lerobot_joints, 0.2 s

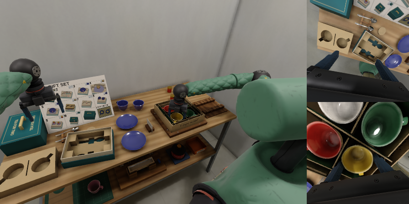R joints 92 54 -97 125 -93 85 -58, 621 -199 64, 0 0 -100, -77 -64 0, 86. L joints 119 66 -106 101 -77 98 -146, 735 474 295, 0 0 -100, 0 -100 0, 110. Torso joints 567. Base. Camera 46 355 755, 68 -43 -59, -52 -85 2
{"right_j1.pos": 91.8, "right_j2.pos": 54.1, "right_j3.pos": -97.1, "right_j4.pos": 125.4, "right_j5.pos": -92.9, "right_j6.pos": 84.6, "right_j7.pos": -58.4, "right_grip.pos": 78, "left_j1.pos": 119.2, "left_j2.pos": 65.8, "left_j3.pos": -106.3, "left_j4.pos": 100.9, "left_j5.pos": -76.8, "left_j6.pos": 97.8, "left_j7.pos": -145.6, "left_grip.pos": 100, "t1.pos": 567.4, "forward.pos": 0.0, "left.pos": 0.0, "turn_left.pos": 0.0}

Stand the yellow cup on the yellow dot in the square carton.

{"right_j1.pos": 91.8, "right_j2.pos": 54.1, "right_j3.pos": -97.1, "right_j4.pos": 125.4, "right_j5.pos": -93.0, "right_j6.pos": 84.7, "right_j7.pos": -58.3, "right_grip.pos": 90, "left_j1.pos": 119.2, "left_j2.pos": 65.8, "left_j3.pos": -106.3, "left_j4.pos": 100.9, "left_j5.pos": -76.8, "left_j6.pos": 97.7, "left_j7.pos": -145.6, "left_grip.pos": 100, "t1.pos": 567.5, "forward.pos": 0.0, "left.pos": 0.0, "turn_left.pos": 0.0}
